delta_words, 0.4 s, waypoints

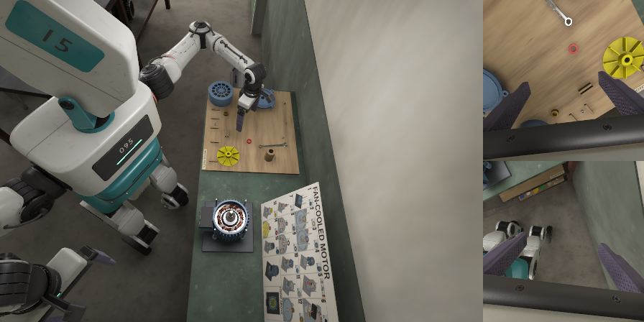R -285 661 7, 0 100 0, -52 0 -86, 128. L 108 895 685, -1 100 0, -50 -1 -87, 123. Base. Camera 1019, 8 88 46, 100 -9 0

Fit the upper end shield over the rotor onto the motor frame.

R right 0 tipaway 0 L right 56 down 34 away 131 ccw 19
